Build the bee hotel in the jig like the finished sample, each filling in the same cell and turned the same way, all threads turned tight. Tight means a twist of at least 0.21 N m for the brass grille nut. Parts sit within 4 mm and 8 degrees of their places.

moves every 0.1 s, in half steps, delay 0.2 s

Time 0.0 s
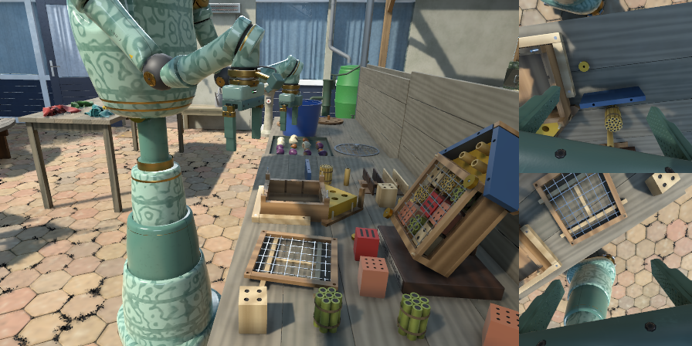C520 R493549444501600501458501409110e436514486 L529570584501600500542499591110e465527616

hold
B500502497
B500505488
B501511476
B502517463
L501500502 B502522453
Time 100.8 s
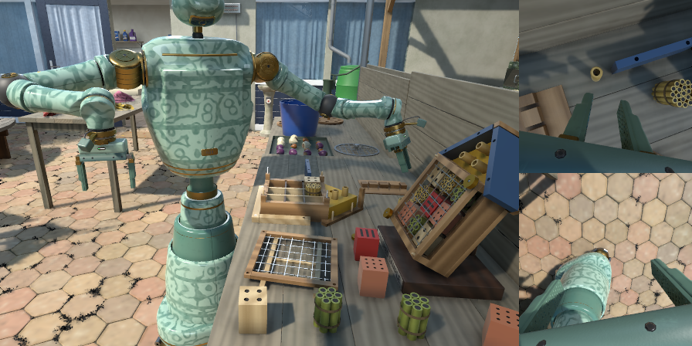C520 R400588469500600500402500480110e332528495 L632595535535590475443500418032e570553607

hold
hold
hold
L506512494
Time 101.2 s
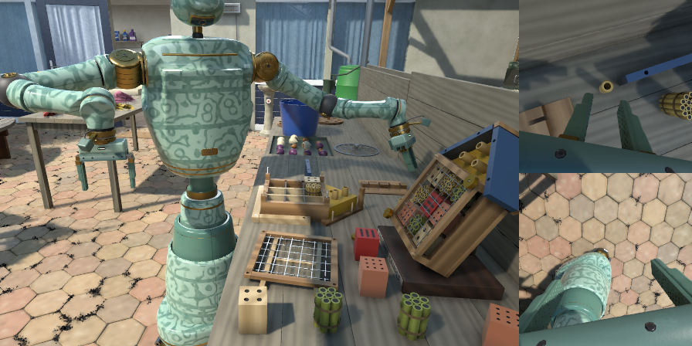C520 R400588469500600500402500480110e332528495 L635595536537589474443500418032e570553607

L513526487
L521540481
L525548479
L516552485
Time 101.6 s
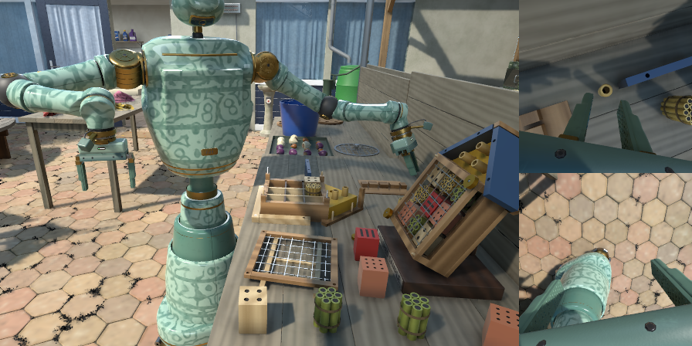C520 R400588469500600500402500480110e332528495 L638601533537589474443500418032e569555602

L507550493
L502540499
L500528500
L498516501
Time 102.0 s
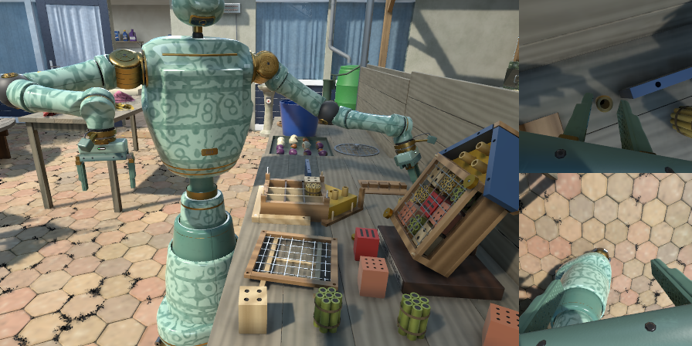C520 R400588469500600500402500480110e332528495 L640610532537589475443500418032e568559597

hold
hold
L500498500
L500498500500500500482
hold
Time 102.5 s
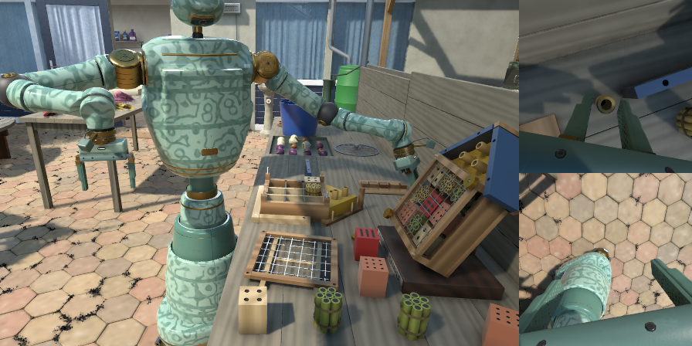C520 R400588469500600500402500480110e332528495 L640612532537589474443500418032e567559596

hold
hold
L501496502500500500492
L501480502
L500460500
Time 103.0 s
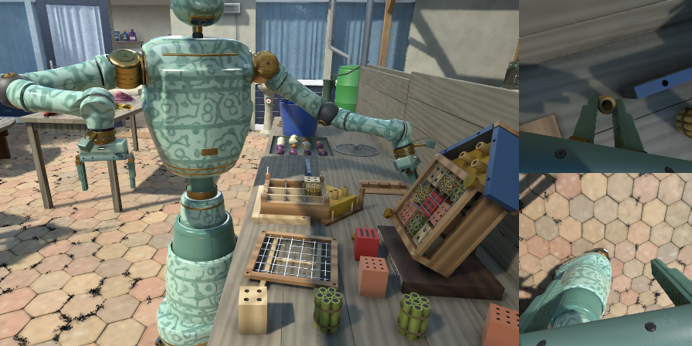C520 R400588469500600500402500480110e332528495 L640612532537589474443500418019e567559596

L500434500
L500414500
L493400500e516472513
L481398500
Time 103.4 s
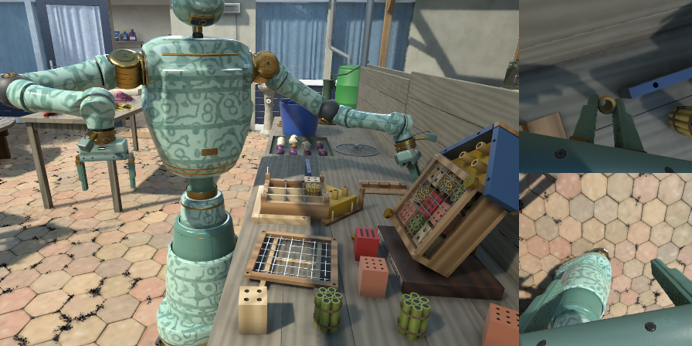C520 R400588469500600500402500480110e332528495 L640599532538589474443500418019e570555599

L450422500
L415452498
L394478498e493494548
L388494497e489502541
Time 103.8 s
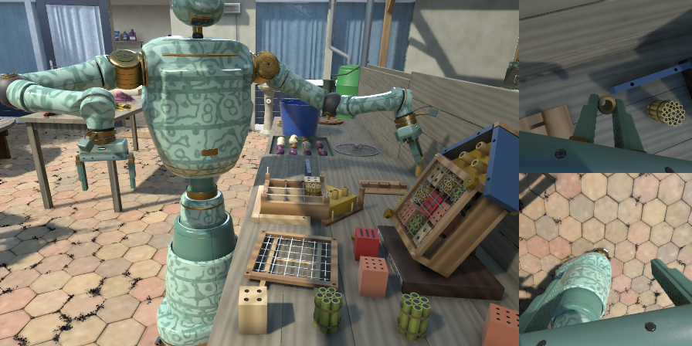C520 R400588469500600500402500480110e332528495 L632584531538589474443500418019e572550606

L385500497e490502535
L385502497e493498526
L385500497e497496517
L385500497e500496507
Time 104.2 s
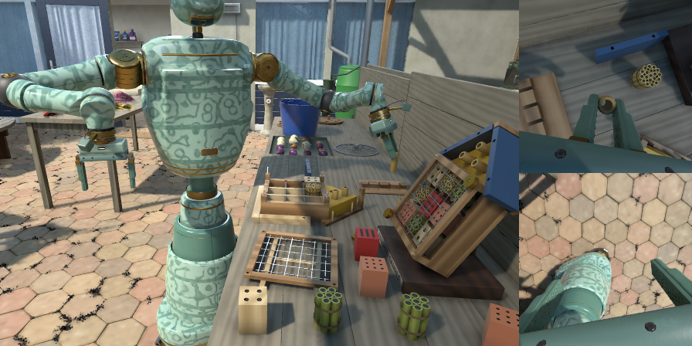C520 R400588469500600500402500480110e332528495 L608582530538589474443500418019e570549614

L385502497e503496498
L385502497e504500488
L390508496e500512478
L400518497e494526473
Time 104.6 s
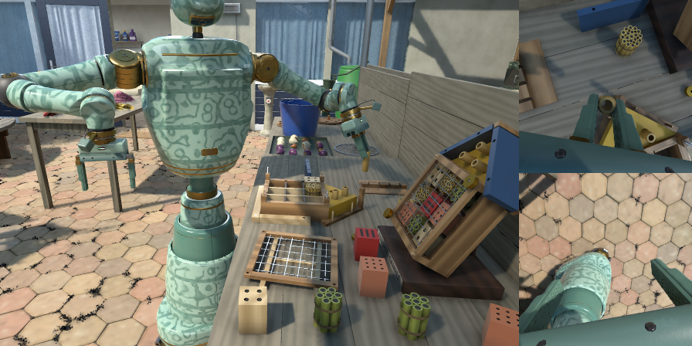C520 R400588469500600500402500480110e332528495 L584582529538589474443501418019e570549614

L428538497498498501500
L457554497
L480554499
L494544502
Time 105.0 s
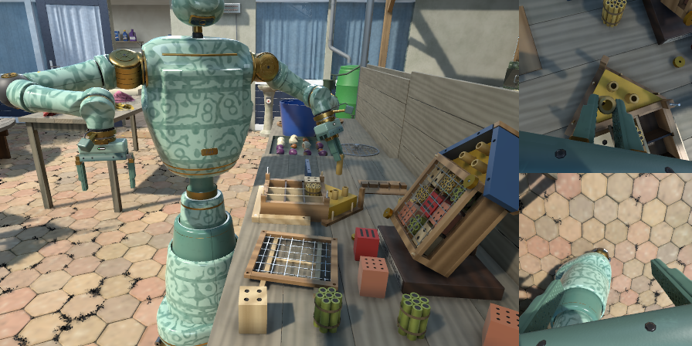C520 R400588469500600500402500480110e332528495 L566590528538589474444500417019e567556610

L498524501
hold
hold
hold
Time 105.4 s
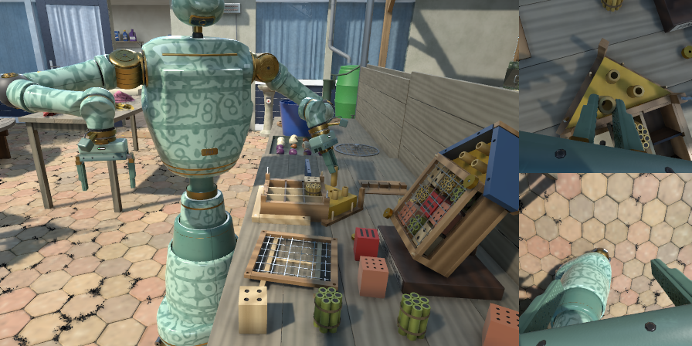C520 R400588469500600500402500480110e332528495 L565596528538589474444500417019e565559611

L500502500
L500506500501500502500
L500514500
L500522500
L500524500e487516506
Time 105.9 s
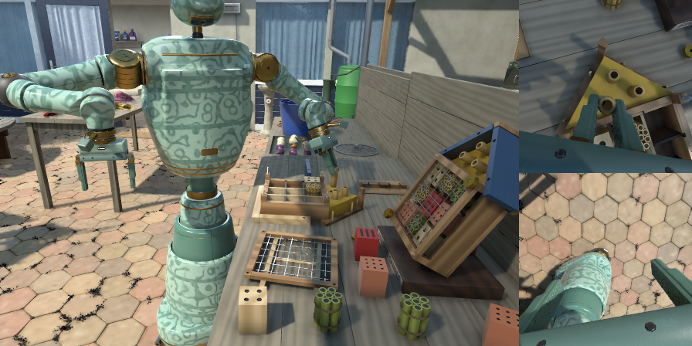C520 R400588469500600500402500480110e332528495 L565597528537589475444500417019e565559611

L500522500
L498524501
L498530501
L500534500
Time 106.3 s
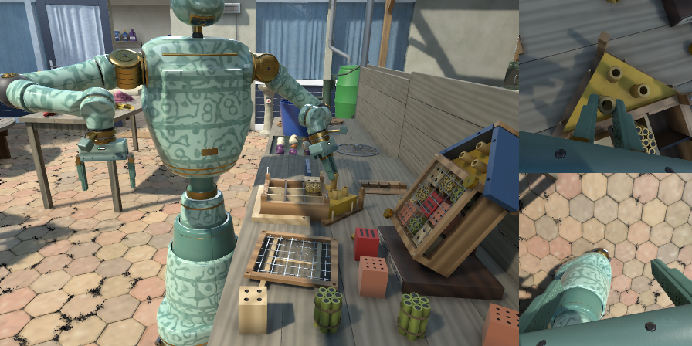C520 R400588469500600500402500480110e332528495 L565603528537589475444500417019e562562612

L500534500
L498528501
L498518501
L501508502
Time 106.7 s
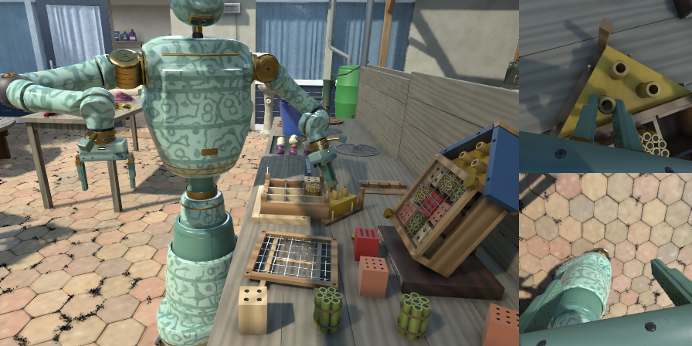C520 R400588469500600500402500480110e332528495 L565610528537589475444500417019e560564613

hold
hold
L500502500500500500510
hold
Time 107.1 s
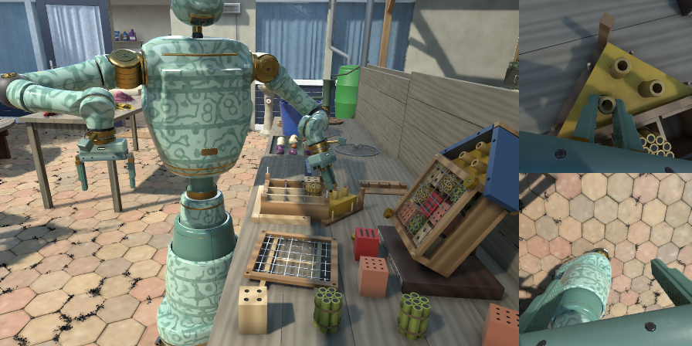C520 R400588469500600500402500480110e332528495 L565611528537589474444500417019e560564613

hold
hold
L500494500
L501478502
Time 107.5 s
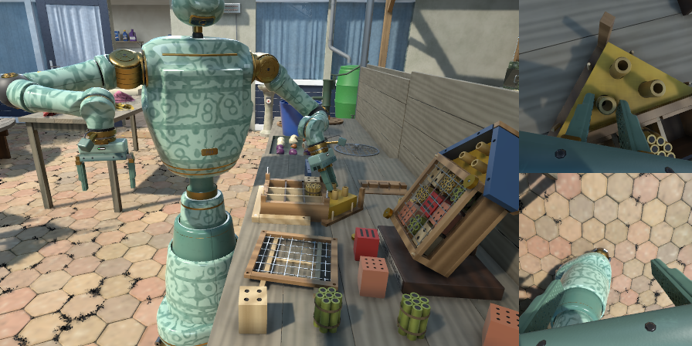C520 R400588469500600500402500480110e332528495 L565611528537589474444500417029e560565613

L501456502
L498434501501500502500e517484489
L494422502505500504500
L484436505512500514500
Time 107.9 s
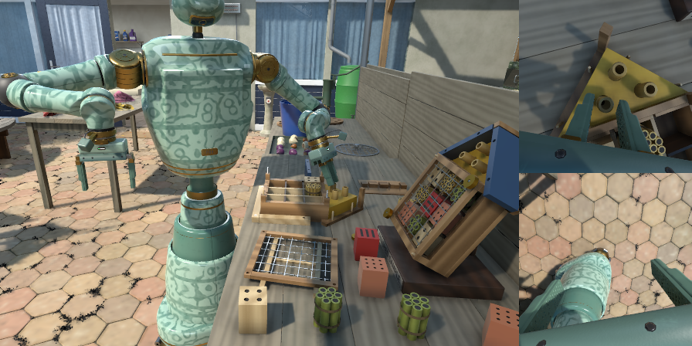C520 R400588469500600500402500480110e332528495 L565602528537589474444499417029e562562612

L472460512517500525500
L465476516520500530500
L464482519523500531500
L466484518523500531500
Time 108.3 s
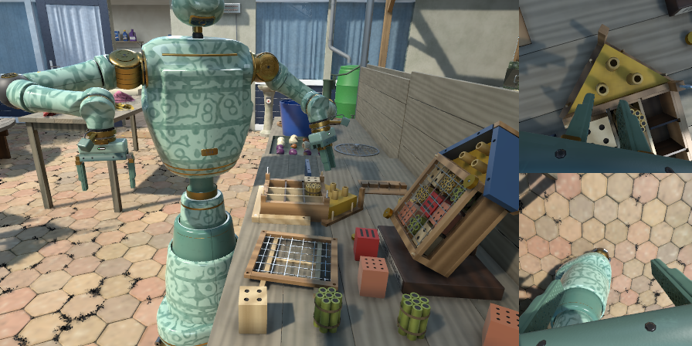C520 R400588469500600500402500480110e332528495 L560592530523596484444500417029e568556607

L468484514519500528500
L476486511515500523500
L482490509511500517500
L492494506
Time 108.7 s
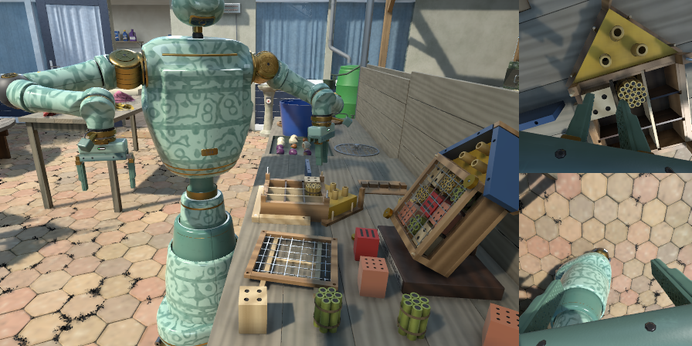C520 R400588469500600500402500480110e332528495 L553589533503600497444500417029e572550603

L497498502
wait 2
B500499501
B499498505
B499495510
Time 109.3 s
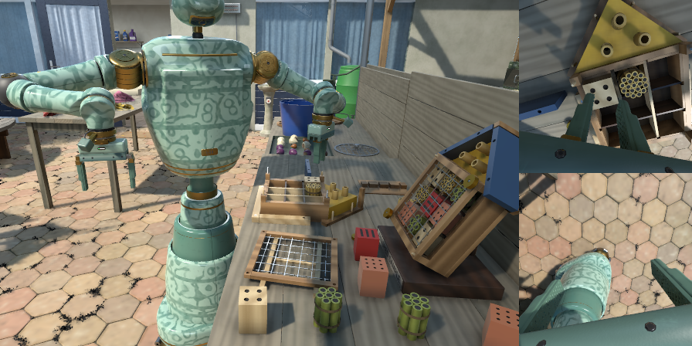C520 R400588469500600500402500480110e332528495 L552589534500600500444500417029e573549602

B499492515
B498489520
B497486525
B497483531
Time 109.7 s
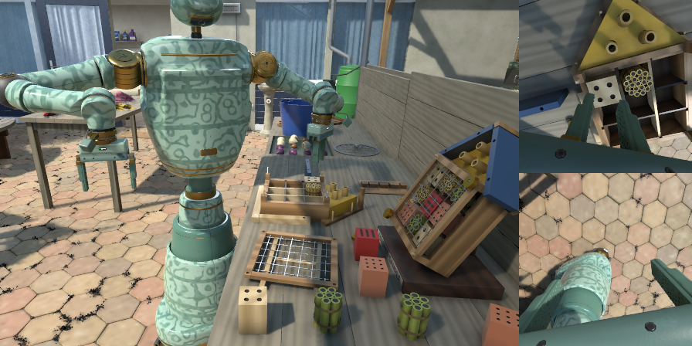C520 R402588467500600500403500477110e333528490 L551589537500600500447500415029e568549607

B497480536
B496478540
B496476544
B496473549
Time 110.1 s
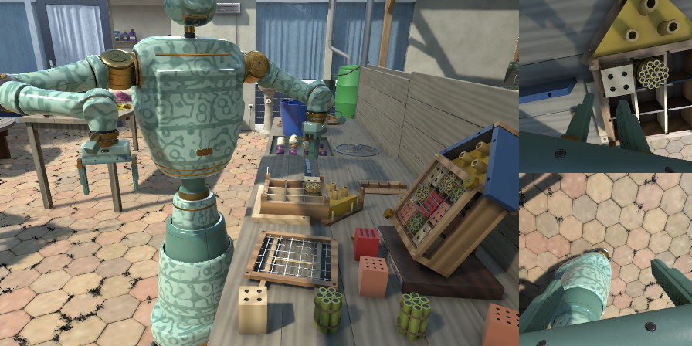C520 R405588462500600500405500467110e335528477 L547589546500600500455500411029e557549618

B495471554
B495469558
B495466562
B495464565
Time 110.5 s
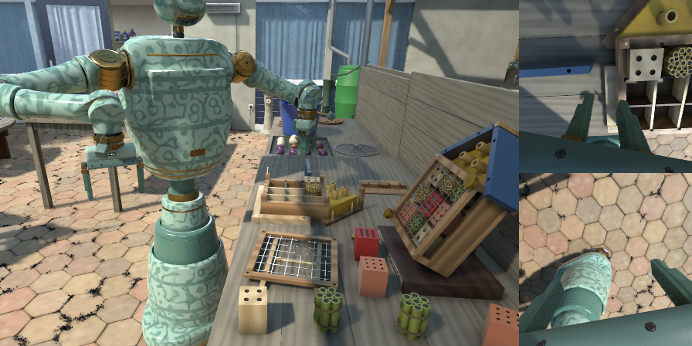C520 R412588454500600500412500453110e341528458 L540589559500600500469500405029e538549632

B494462568
B494461572
B494459575
B494458577
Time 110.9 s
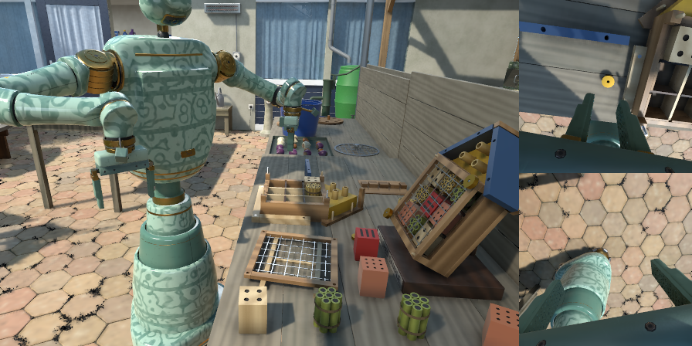C520 R423588446500600500422500437110e352528435 L527589575500600500489500401029e509549646

B494456579
B494455582
B494454584
B494454585
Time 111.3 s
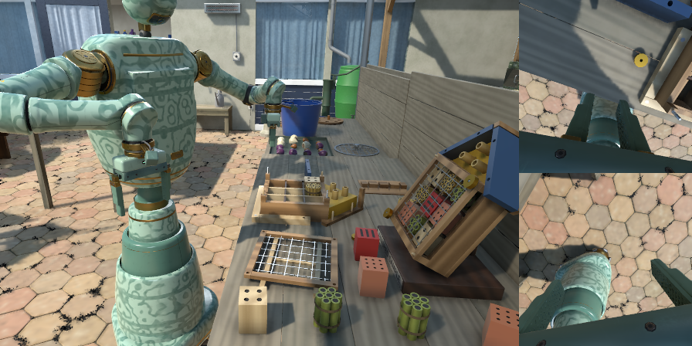C520 R437588440500600500439500420110e371528412 L508589589500600500512499401029e474549654

B494453585
B494452587
B494452587
B494452587
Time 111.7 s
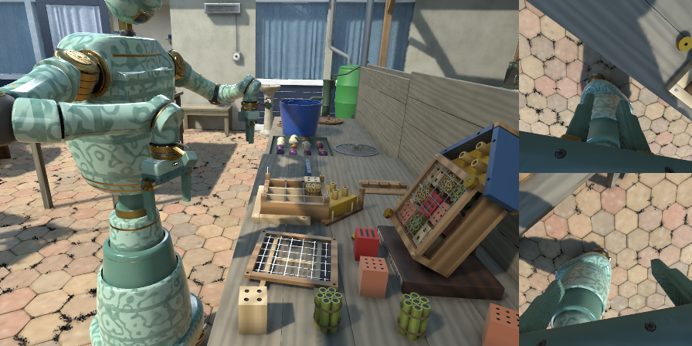C520 R456588437500600500465500406110e397528393 L481589600500600500540499408029e435549654

B494452587
B494453587
B494453586
B494454584
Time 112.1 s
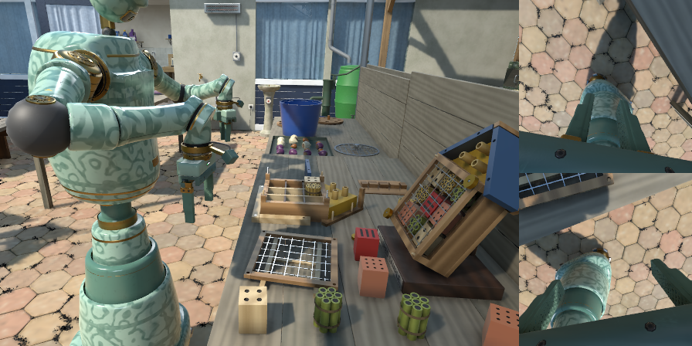C520 R471588438500600500487500401110e428528382 L459589603500600500560499420029e397549643

B494454583
B494455582
B494456580
B494458577
